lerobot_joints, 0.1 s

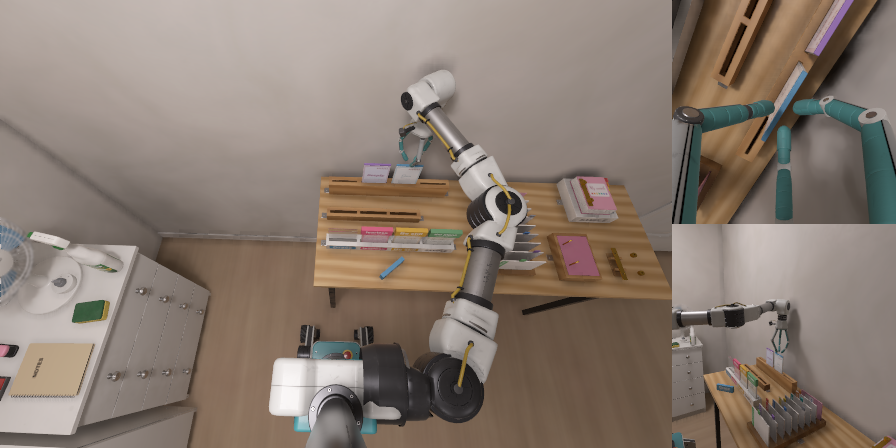R joints 95 28 -86 61 91 -99 33, 724 -254 215, -5 1 -100, 100 -1 -5, 23, tips 0 -18 200, 15 9 199, -16 9 199. Torso joints 360. Base. Camera 69 -6 1063, 42 2 -91, 3 -100 0
{"j1.pos": 95.3, "j2.pos": 28.4, "j3.pos": -85.8, "j4.pos": 60.5, "j5.pos": 91.3, "j6.pos": -98.9, "j7.pos": 32.9, "grip.pos": 13, "thumb_x.pos": 0.0, "thumb_y.pos": -18.0, "thumb_z.pos": 199.6, "index_x.pos": 15.3, "index_y.pos": 8.8, "index_z.pos": 199.4, "middle_x.pos": -15.5, "middle_y.pos": 9.1, "middle_z.pos": 199.4, "t1.pos": 359.6, "forward.pos": 0.0, "left.pos": 0.0, "turn_left.pos": 0.0}

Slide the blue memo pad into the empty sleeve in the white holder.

{"j1.pos": 95.0, "j2.pos": 28.5, "j3.pos": -85.9, "j4.pos": 60.8, "j5.pos": 91.1, "j6.pos": -98.4, "j7.pos": 33.1, "grip.pos": 13, "thumb_x.pos": 0.0, "thumb_y.pos": -18.2, "thumb_z.pos": 199.7, "index_x.pos": 15.7, "index_y.pos": 8.9, "index_z.pos": 199.5, "middle_x.pos": -15.5, "middle_y.pos": 9.3, "middle_z.pos": 199.4, "t1.pos": 359.6, "forward.pos": 0.1, "left.pos": -0.2, "turn_left.pos": 0.0}
